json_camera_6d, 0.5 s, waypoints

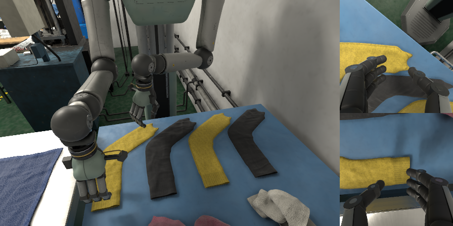R -201 211 506, 3 81 58, 19 57 -80, 45, tips 0 -34 145, 23 29 147, 0 29 147, -23 29 147. L -99 24 735, -3 81 59, 72 -39 57, 45, tips 0 34 145, 23 -29 147, 0 -29 147, -23 -29 147. Base. Camera 1378, -2 -78 -62
{"right": {"position": [-0.201, 0.211, 0.506], "rotation": [0.982, -0.130, 0.139, 0.189, 0.570, -0.800], "gripper": 0.045, "thumb": [0.000, -0.034, 0.145], "index": [0.023, 0.029, 0.147], "middle": [0.000, 0.029, 0.147], "ring": [-0.023, 0.029, 0.147]}, "left": {"position": [-0.099, 0.024, 0.735], "rotation": [-0.688, -0.441, 0.576, 0.725, -0.390, 0.568], "gripper": 0.045, "thumb": [0.000, 0.034, 0.145], "index": [0.023, -0.029, 0.147], "middle": [0.000, -0.029, 0.147], "ring": [-0.023, -0.029, 0.147]}, "base": [0.000, 0.000, 0.000]}

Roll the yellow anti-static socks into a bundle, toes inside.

{"right": {"position": [-0.200, 0.224, 0.516], "rotation": [0.982, -0.131, 0.139, 0.190, 0.593, -0.783], "gripper": 0.040, "thumb": [0.000, -0.030, 0.144], "index": [0.023, 0.028, 0.146], "middle": [0.000, 0.028, 0.146], "ring": [-0.023, 0.028, 0.146]}, "left": {"position": [-0.099, 0.037, 0.744], "rotation": [-0.688, -0.441, 0.576, 0.725, -0.415, 0.549], "gripper": 0.040, "thumb": [0.000, 0.030, 0.144], "index": [0.023, -0.028, 0.146], "middle": [0.000, -0.028, 0.146], "ring": [-0.023, -0.028, 0.146]}, "base": [0.000, 0.000, 0.000]}
